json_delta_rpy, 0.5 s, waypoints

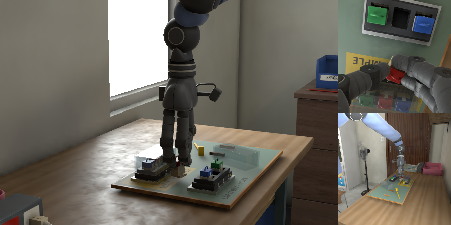R 758 235 69, 0 0 -100, 2 100 0, 8, tips 0 -18 176, 15 5 176, -15 20 178. Camera 448 1283 406, 30 -93 -21, -95 -31 0

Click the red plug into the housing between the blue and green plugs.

{"arm": {"position": {"x": -18.6, "y": -68.9, "z": 3.4}, "rotation": {"roll": 0.0, "pitch": -0.1, "yaw": 0.1}, "grip": 0.00, "thumb": {"thumb_x": 0.0, "thumb_y": 5.8, "thumb_z": -2.4}, "index": {"index_x": 0.0, "index_y": 0.6, "index_z": -0.5}, "middle": {"middle_x": 0.0, "middle_y": -9.2, "middle_z": -2.8}}}
